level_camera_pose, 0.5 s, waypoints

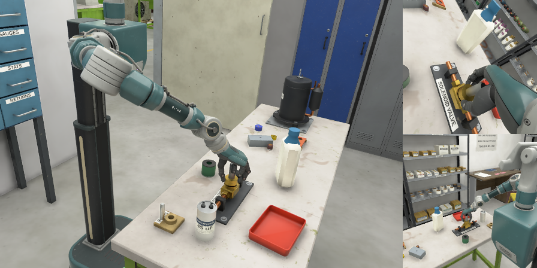R 139 601 907, -1 100 1, 98 1 21, 36, tips 15 21 124, 24 72 125, 6 72 125, -10 42 56, -22 41 51. Base. Camera 1525, 3 44 90, 100 -7 0
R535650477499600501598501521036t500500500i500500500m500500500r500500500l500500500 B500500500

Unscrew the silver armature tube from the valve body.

R535650477499600501579500561021t501517496i498491498m500491497r500502499l500500499
